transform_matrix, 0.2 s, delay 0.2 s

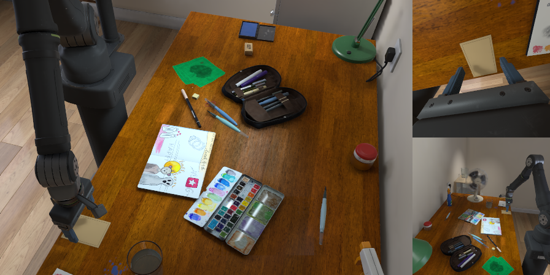R 509 223 45, 0 0 -100, 100 0 0, 82. Camera 884 644 903, -64 -17 -75, -27 96 1
matrix: -0.001 1.000 -0.002 0.509 1.000 0.001 -0.004 0.223 -0.004 -0.002 -1.000 0.045; gripper: 0.082

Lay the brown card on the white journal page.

matrix: 0.000 1.000 -0.001 0.508 1.000 0.000 -0.004 0.222 -0.004 -0.001 -1.000 0.014
